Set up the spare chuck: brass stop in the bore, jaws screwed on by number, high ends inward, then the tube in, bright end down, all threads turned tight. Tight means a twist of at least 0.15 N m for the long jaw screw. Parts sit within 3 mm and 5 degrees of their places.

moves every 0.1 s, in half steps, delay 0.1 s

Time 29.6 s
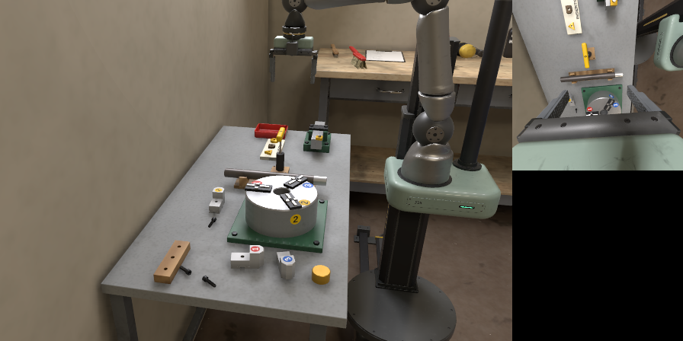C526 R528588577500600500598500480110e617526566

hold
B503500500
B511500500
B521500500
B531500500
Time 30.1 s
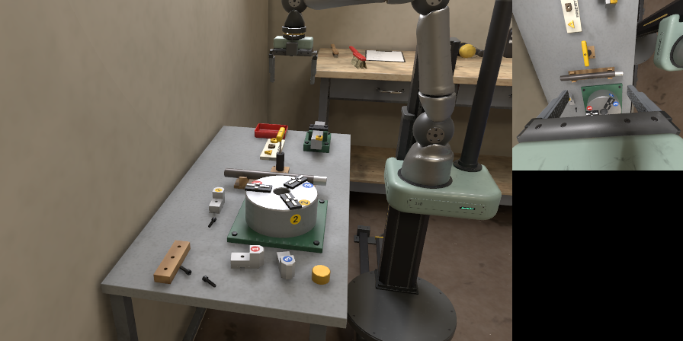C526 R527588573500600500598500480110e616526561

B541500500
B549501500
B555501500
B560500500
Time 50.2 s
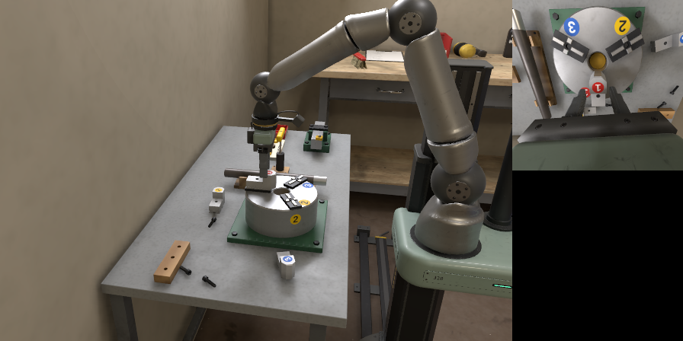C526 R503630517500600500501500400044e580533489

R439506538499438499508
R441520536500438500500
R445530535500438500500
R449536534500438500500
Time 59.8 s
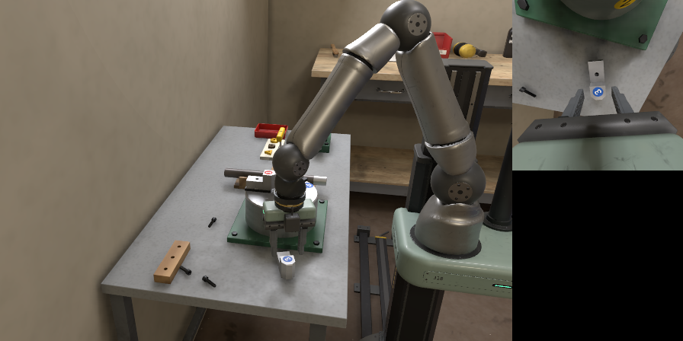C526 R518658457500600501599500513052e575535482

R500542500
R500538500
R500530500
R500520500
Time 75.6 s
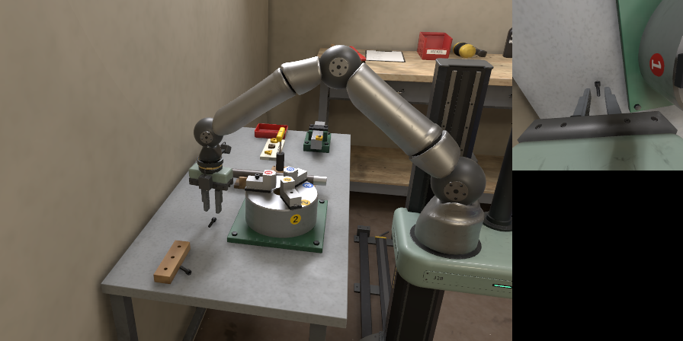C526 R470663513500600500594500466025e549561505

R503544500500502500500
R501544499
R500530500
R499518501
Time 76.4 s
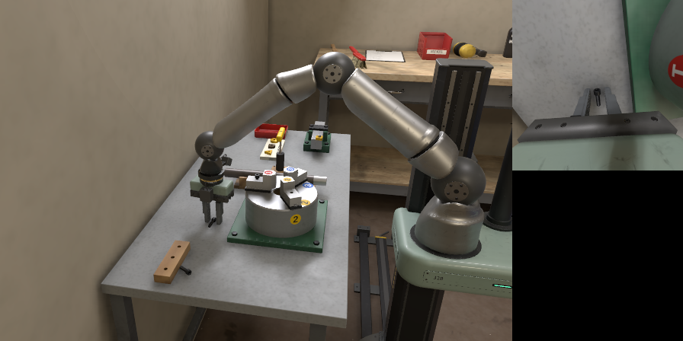C526 R470672513500600500594500465025e546565505

hold
hold
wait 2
R501476501506498497500
R506450503514496495500
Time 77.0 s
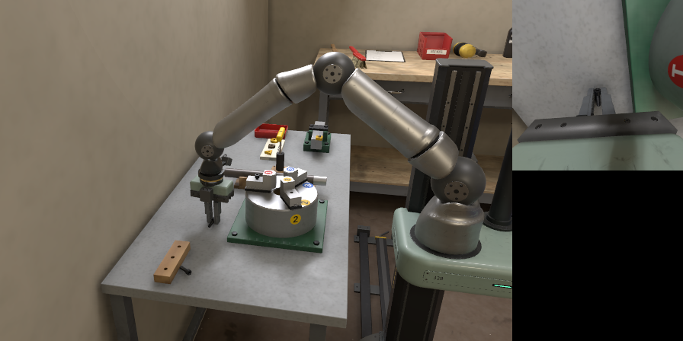C526 R470670513501600502594500466012e546564505

R517426501529492492500
R530416499540488487500
R543412493549488484500
R554416490553488486500
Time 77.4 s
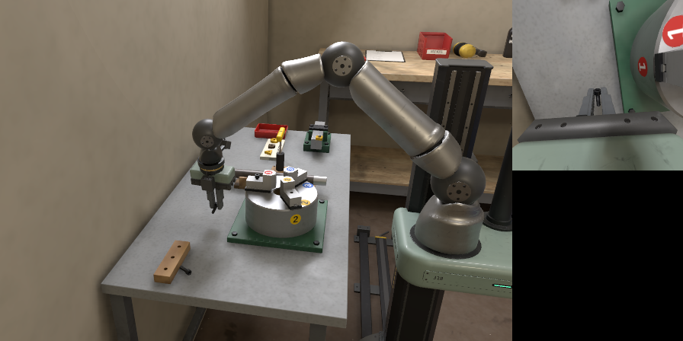C526 R475655513507597524596500472012e551553490

R563422488556486486500
R570428487556486486500
R574434482557486488500e544462439
R577438480558486492500e545468446
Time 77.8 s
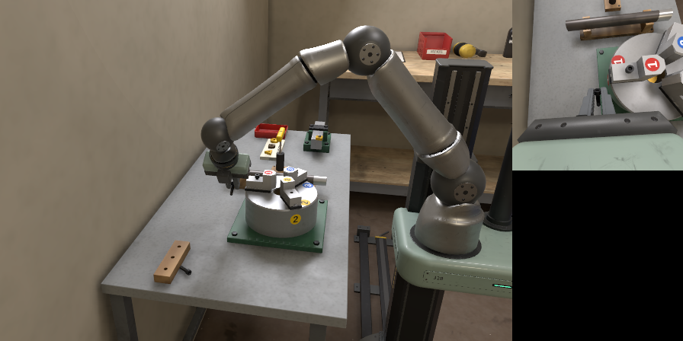C526 R491636509511574566599500484012e560543475

R579444475557486493500
R583450471557486493500
R584456473555486495500
R584466470552488497500
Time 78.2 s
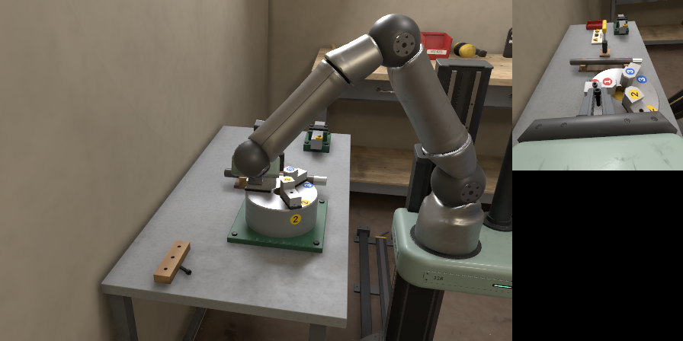C526 R506626504505545589600500494012e569538464

R577482471545490499500
R566498474540492498500
R540514484524494499500
R516522493511498500500
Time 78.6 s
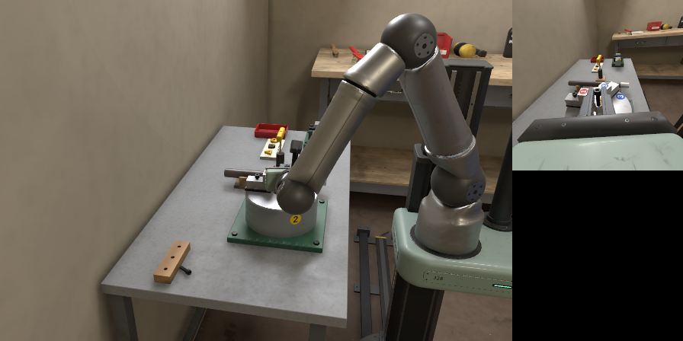C526 R522623498498514599600500502012e569540456

R503516500
hold
R500502500
hold
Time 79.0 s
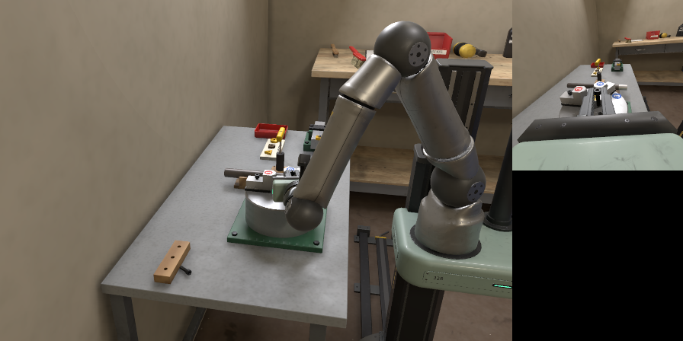C526 R523626498498511599600500502012e567541455

hold
hold
R500514500501500499500e486508502
R501526499
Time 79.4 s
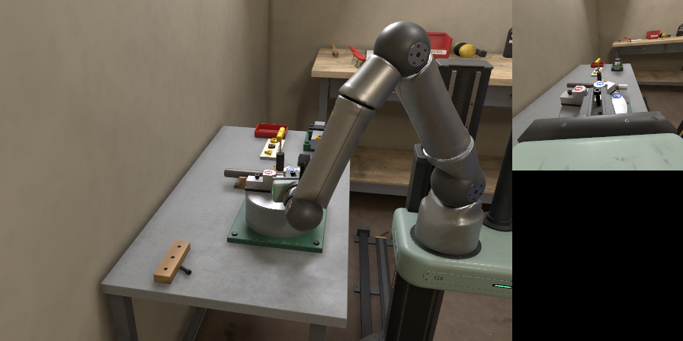C526 R523628498497511599600500503012e566542455

R500528500501500499500
R500522500
R500518500
R500514500
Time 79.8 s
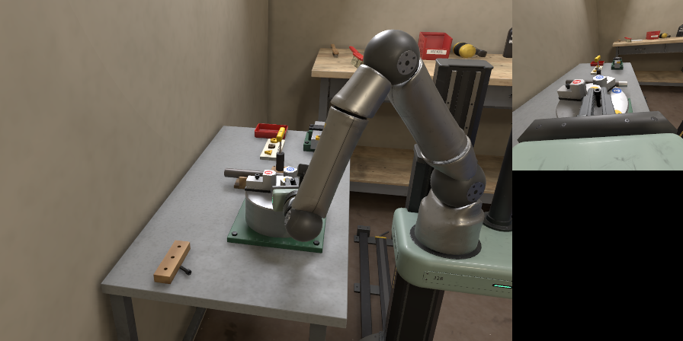C526 R523633498498510599600499503012e562545453

hold
hold
hold
R500510500
R500518500501500499510
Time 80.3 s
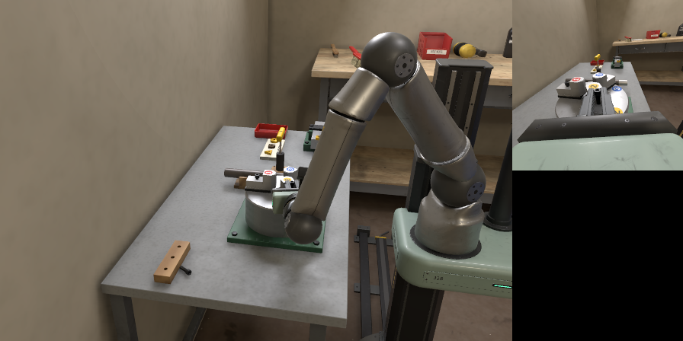C526 R523634498498511599600499503012e561546453

R500514500501500499507
hold
hold
R500498497
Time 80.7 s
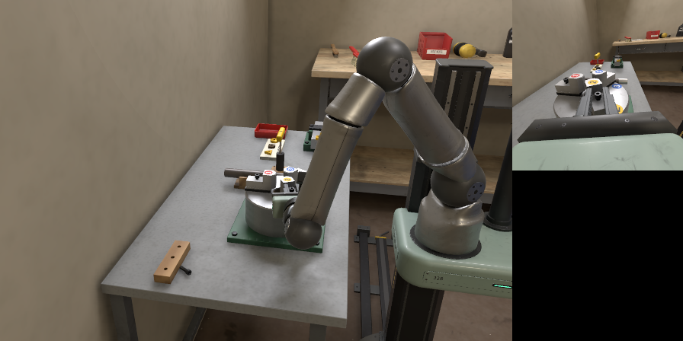C526 R523636498498510599600499503019e559548452

R501488480
R494480462497496500500
R469488447492488500500
R441500437484480498500
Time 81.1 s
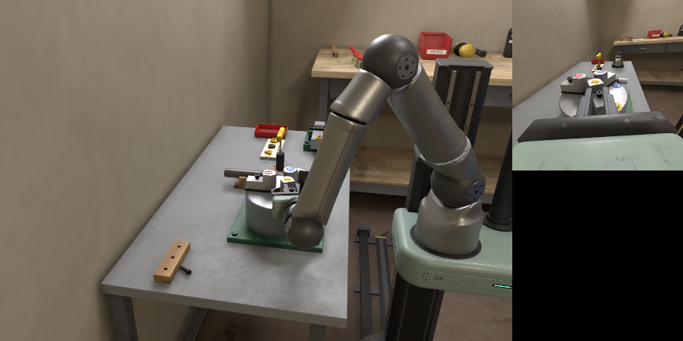C526 R518634489491515599600499509019e562546451

R423514438480476497500
R417522444479472498506e491504503
R412526448480470497500
R415528451479472495500
